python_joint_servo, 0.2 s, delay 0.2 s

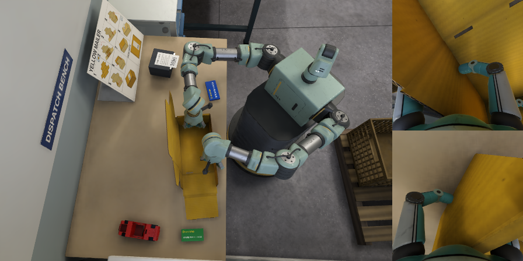R joints 99 39 -86 97 -124 122 143, 507 -200 10, 0 0 -100, 58 81 0, 6, tips 0 -17 131, 11 5 129, -1 4 129. L joints 108 5 -103 67 -103 111 -7, 540 2 20, -7 4 -100, 86 -51 -8, 11, tips 0 11 132, 17 -10 129, 0 -9 131. Torso joints 130. Base. Camera 816 203 1278, -22 -27 -94, -80 61 1
right.servo_j([1.721, 0.675, -1.499, 1.701, -2.166, 2.125, 2.501])
right.gripper.move(0.006)
right.move_thumb(0.000, -0.017, 0.131)
right.move_index(0.011, 0.005, 0.129)
right.move_middle(-0.001, 0.004, 0.129)
left.servo_j([1.883, 0.085, -1.799, 1.171, -1.792, 1.933, -0.127])
left.gripper.move(0.011)
left.move_thumb(0.000, 0.011, 0.132)
left.move_index(0.017, -0.010, 0.129)
left.move_middle(0.000, -0.009, 0.131)
torso.move(0.130)
base.move(0.000, 0.000, 0.000)

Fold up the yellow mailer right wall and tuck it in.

right.servo_j([1.689, 0.674, -1.503, 1.705, -2.176, 2.101, 2.515])
right.gripper.move(0.000)
right.move_thumb(0.000, -0.004, 0.124)
right.move_index(-0.001, 0.000, 0.120)
right.move_middle(0.010, -0.006, 0.117)
left.servo_j([2.041, 0.029, -1.835, 1.005, -1.733, 2.105, -0.336])
left.gripper.move(0.076)
left.move_thumb(0.000, 0.041, 0.144)
left.move_index(0.047, -0.027, 0.147)
left.move_middle(-0.041, -0.024, 0.146)
